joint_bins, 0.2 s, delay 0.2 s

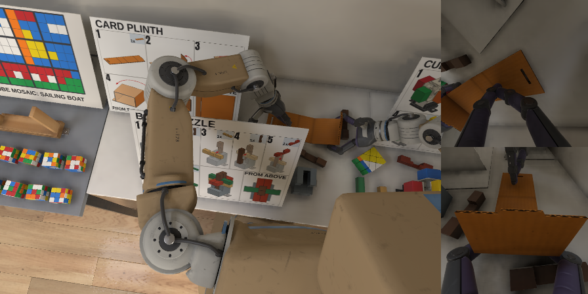R joints 72 24 -99 68 -35 24 136, 451 -52 803, -1 73 -68, 100 2 0, 32, tips 0 -25 130, 0 24 131. L joints 88 25 -109 84 -45 7 32, 458 113 827, 9 -41 -91, 48 81 -32, 0, tips 0 -24 137, 0 -32 157. Torso joints 488. Base. Camera 52 216 1691, 29 6 -95, 25 -97 1

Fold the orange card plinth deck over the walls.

128 128 128 127 128 128 128 65 128 128 128 128 128 128 125 127 127 125 130 128 125 0 128 127 127 128 126 129 128 128 128 128
